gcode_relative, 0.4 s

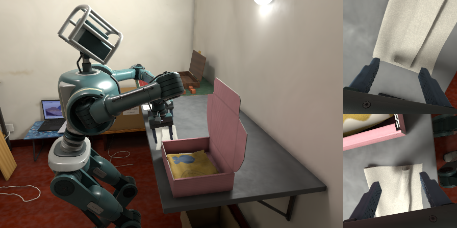R 348 -56 49, 12 -9 -99, -99 1 -12, 66. L 395 153 48, 12 -1 -99, -99 0 -12, 66. Base. Camera 160 -1149 666, 19 90 -40, 98 -20 0

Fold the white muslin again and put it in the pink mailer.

T1 G91 G1 X1.7 Y-0.5 Z1.2 A1.3 B2.6 C0.5 S65.6
T2 G91 G1 X1.3 Y0.1 Z1.0 A0.1 B2.5 C0.0 S66.4
